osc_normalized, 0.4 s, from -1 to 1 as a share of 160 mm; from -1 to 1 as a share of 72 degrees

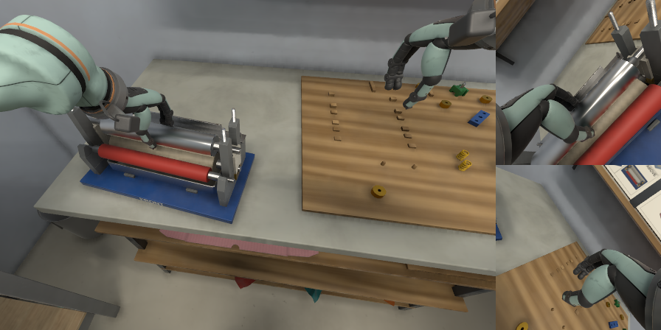R 529 -228 204, 0 -1 -100, 100 10 0, 34, tips 13 16 104, 17 62 105, 4 63 106. L 540 162 106, 0 0 -100, -95 33 0, 34, tips 12 -15 105, 16 -62 106, 2 -61 106. Base. Head 0 34. Camera 233 0 400, 62 0 -78, 0 -100 0

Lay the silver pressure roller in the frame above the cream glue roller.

[0.000, 0.000, 0.000, 0.000, 0.000, 0.000, 0.16, 0.000, 0.000, 0.000, 0.000, 0.000, 0.000, 0.000, 0.000, 0.000, 0.000, 0.000, 0.000, 0.000, 0.000, 0.000, -0.19, 0.002, 0.060, -0.005, 0.006, -0.058, -0.004, 0.002, -0.058, -0.005, 0.000, 0.000, 0.000, 0.000, 0.000]
